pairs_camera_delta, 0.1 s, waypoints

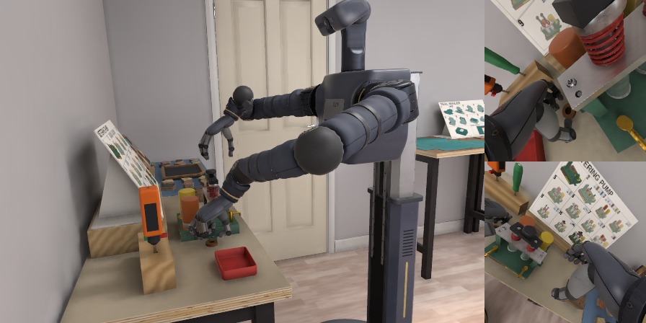R -82 -25 1197, 5 97 22, -95 11 -29, 70, tips 15 4 124, 21 89 126, 4 90 125, -13 90 122, -28 91 109. L -88 223 978, 5 98 20, 99 -8 15, 26, tips 16 -18 106, 16 -75 108, 6 -44 75, -10 -40 65, -21 -39 59. Base. Camera 426, -5 -98 -20

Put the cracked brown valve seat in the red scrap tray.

R: position x=+0 y=+0 z=-1 rotation rx=-0.1 ry=+0.2 rz=-0.1 grip=-1 thumb thumb_x=+0 thumb_y=+0 thumb_z=+0 index index_x=+0 index_y=+0 index_z=+0 middle middle_x=+0 middle_y=+0 middle_z=+0 ring ring_x=+0 ring_y=+0 ring_z=+0 little little_x=+0 little_y=+0 little_z=+0 | L: position x=+0 y=+19 z=+3 rotation rx=+0.3 ry=-0.1 rz=-0.1 grip=-7 thumb thumb_x=+0 thumb_y=-3 thumb_z=+0 index index_x=+1 index_y=+5 index_z=-1 middle middle_x=+0 middle_y=+0 middle_z=+1 ring ring_x=+0 ring_y=+0 ring_z=+0 little little_x=+0 little_y=+0 little_z=+0 | base forward=+0 left=+0 turn_left=+0.0
